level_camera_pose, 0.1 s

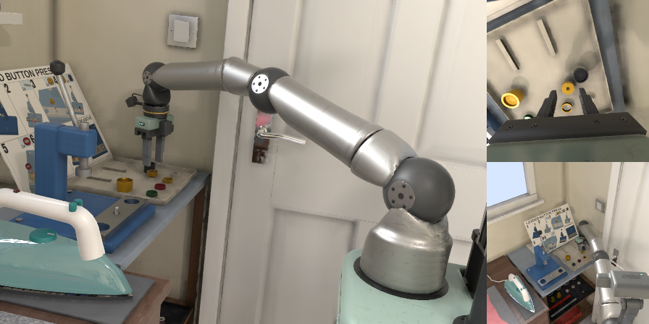R -204 391 1294, 0 100 0, 45 0 89, 43. Base. Camera 445, 3 28 96, 99 -11 0
R449598574500600500545500589043 B500500500

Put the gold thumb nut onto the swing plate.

R449599574500600500544500590043
